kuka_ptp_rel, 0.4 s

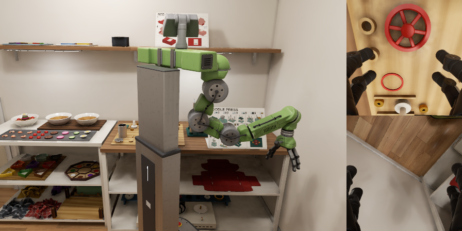R joints 37 -25 77 64 111 158 -16, 379 -422 926, 0 0 -100, 0 100 0, 126, tips 18 -74 147, 18 74 147, -18 74 147, -18 -74 147. L joints 63 21 35 52 127 139 117, 317 660 889, 0 -1 -100, -60 -80 1, 86, tips 18 51 147, 18 -51 147, -18 -51 147, -18 52 146. Torso joints 715. Base. Camera -741 -979 1522, 57 77 -30, 81 -59 1

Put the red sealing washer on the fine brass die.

L: PTP_REL {A1 7.63, A2 14.42, A3 -15.47, A4 -8.95, A5 11.05, A6 -16.77, A7 4.34}
L: GRIP(86.6)
